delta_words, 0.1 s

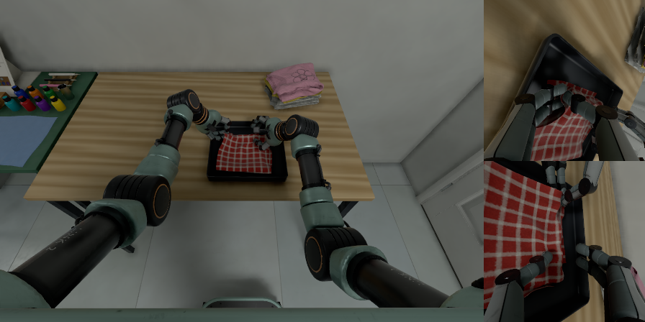R 53 617 563, -46 68 57, 0 -64 77, 35, tips 0 -27 146, 12 26 147, -12 26 147. L -63 634 581, 43 85 31, 77 -53 37, 0, tips 0 6 143, 12 -5 145, -12 -6 145. Base. Head 0 54. Camera 1478, 0 81 58, 100 0 0

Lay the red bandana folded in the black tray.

R close 1t500500500i500500500m500500500 L right 1 up 1 away 1 open 4t500507502i500493501m500494501 B500500500 E500500
